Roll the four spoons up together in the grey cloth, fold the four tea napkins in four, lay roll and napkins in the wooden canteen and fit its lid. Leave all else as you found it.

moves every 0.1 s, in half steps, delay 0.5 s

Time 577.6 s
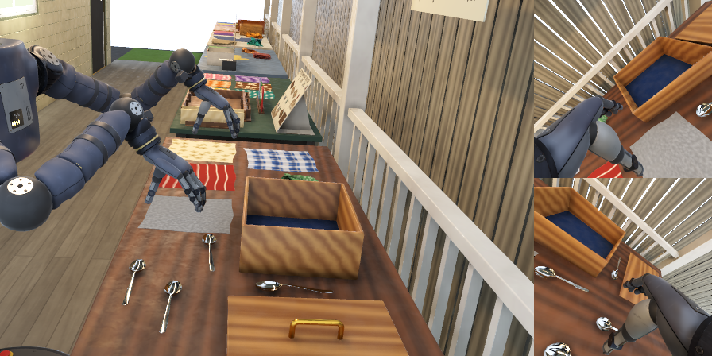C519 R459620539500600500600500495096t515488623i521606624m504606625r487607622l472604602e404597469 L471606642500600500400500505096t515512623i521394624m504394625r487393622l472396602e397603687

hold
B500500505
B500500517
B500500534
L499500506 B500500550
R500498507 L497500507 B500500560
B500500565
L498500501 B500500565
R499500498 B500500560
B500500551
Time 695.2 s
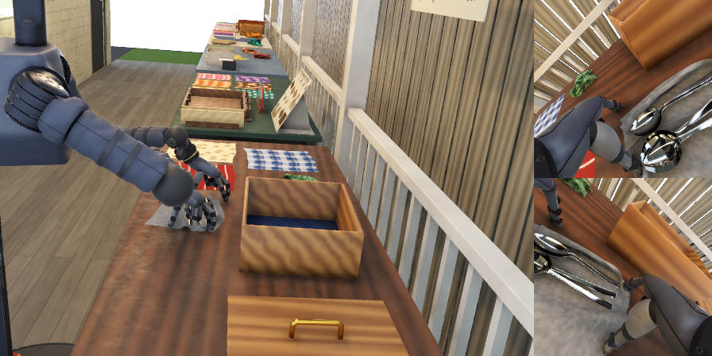C519 R460668614503600500600497502096t515488623i524604625m506606625r490540566l478539559e458610537 L466668670502600500401502489096t515512623i524395625m507394625r490460566l479461560e365630693

hold
R504506499 L503504500
R506504498
R504504499
hold
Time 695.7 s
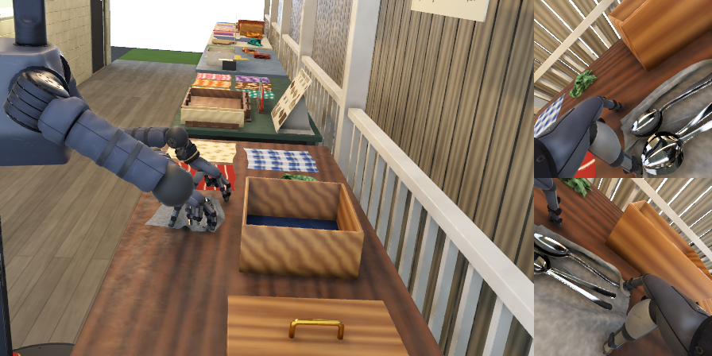C519 R460668614503600500600497502096t515488623i524604625m506606625r490540566l478539559e458610537 L467668670502600500401502489096t515511623i524395625m507394625r490460566l479461560e366630693

hold
hold
hold
Lt501497500
hold
Rt501503501 Lt501496500
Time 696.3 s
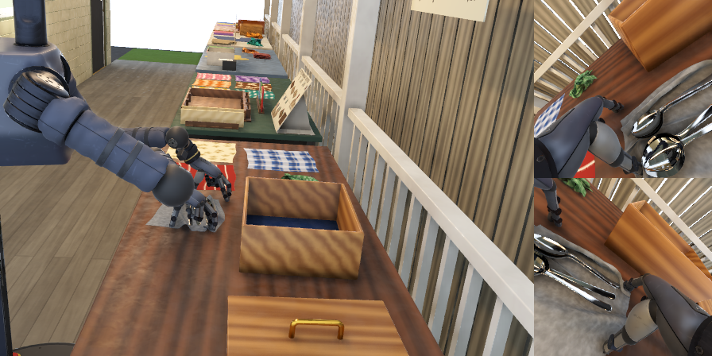C519 R461668614503600500600497502096t515488623i524604625m506606625r490540566l478539559e458610537 L467668670502600500401502489096t515512623i524395625m507394625r490460566l479461560e366630693

L501504502
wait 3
Lt500498501
hold
Rt501503500
hold
Rt501504500
Lt499498500
hold
hold
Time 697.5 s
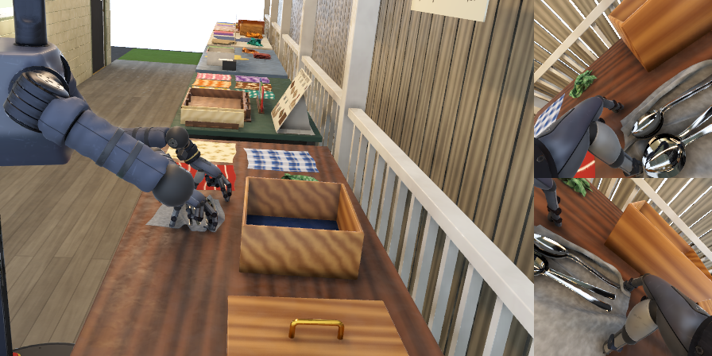C519 R461668614503600500600497502096t515488623i524604625m506606625r490540566l478539559e458610537 L467668670502600500401502489096t516510623i524395625m507394625r490460566l479461560e366630693

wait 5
Rt500502501
hold
hold
hold
Rt500502500
hold
hold
hold
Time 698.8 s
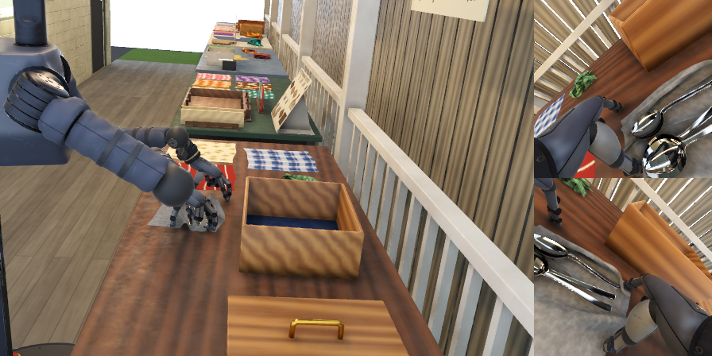C519 R461668614503600500600497502096t516490623i524604625m506606625r490540566l478539559e458610537 L467668670502600500401502489096t516510623i524395625m507394625r490460566l479461560e366630693

Lt499498500
hold
hold
Lt499498501
hold
Lt499497501
Lt499498500
hold
hold
Lt499498501
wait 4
Lt499499500
Rt499502501
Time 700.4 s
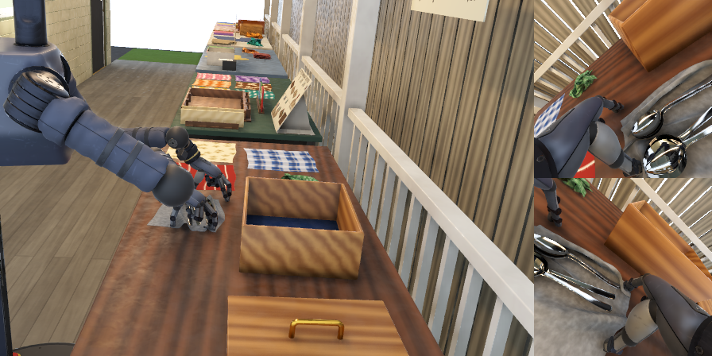C519 R461668614503600500600497502096t516490622i524604625m506606625r490540566l478539559e458610537 L467668670502600500401502489096t515509622i524395625m507394625r490460566l479461560e366630693

hold
Lt500499500
hold
hold
hold
Rt500502500
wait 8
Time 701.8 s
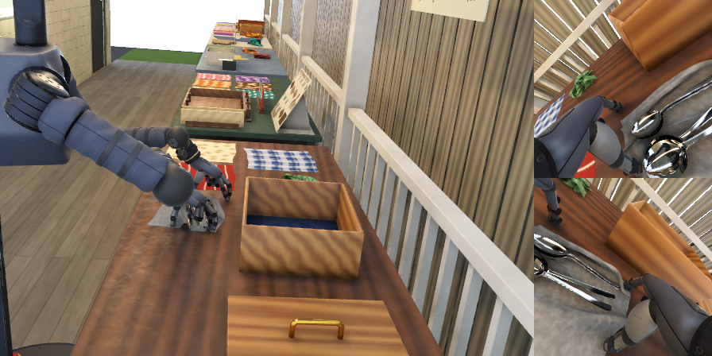C519 R461668614503600500600497502096t515490623i524604625m506607625r490540566l478539559e458610537 L467668670502600500401502489096t515509623i524395625m507394625r490460566l479461560e366630693

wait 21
Rm500499499
hold
hold
Rm500501500
Rm500501501
hold
hold
hold
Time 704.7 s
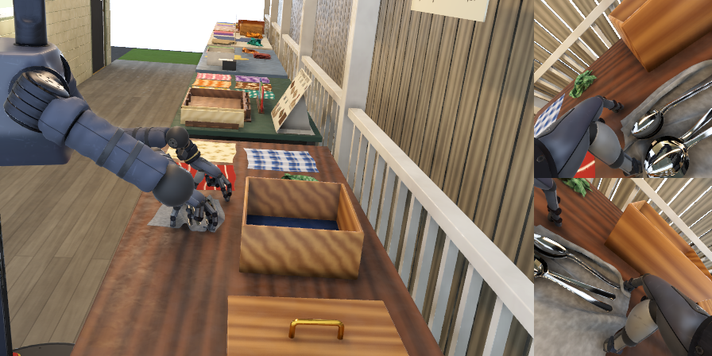C519 R461668614503600500600497502096t515490623i524604625m506605625r490540566l478539559e458610537 L467668670502600500401502489096t515509623i524395625m507394625r490460566l479461560e366630693

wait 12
Lt500499500
hold
hold
Lt500498501
hold
hold
Lt500499500
Lt500498500
Lt500499500
hold
hold
hold
hold
hold
Rm500499499
hold
hold
Rm500501500
Rm500501501
hold
hold
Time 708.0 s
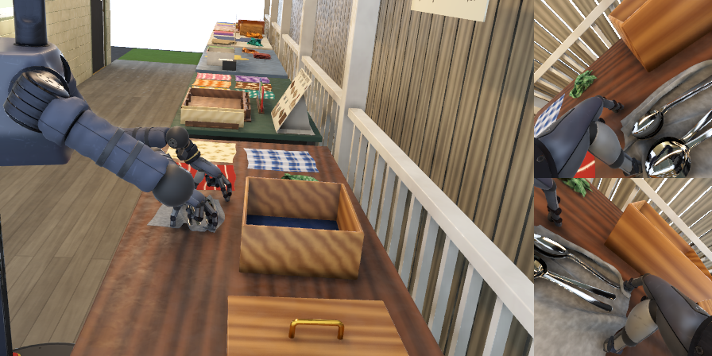C519 R461668614503600500600497502096t515490623i524604625m506605625r490540566l478539559e458610537 L467668670502600500401502489096t516509623i524395625m507394625r490460566l479461560e366630693

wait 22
Rm500500499
hold
hold
Rm500500501
Rm500500501
hold
hold
hold
Rt500502500
hold
hold
hold
hold
hold
hold
hold
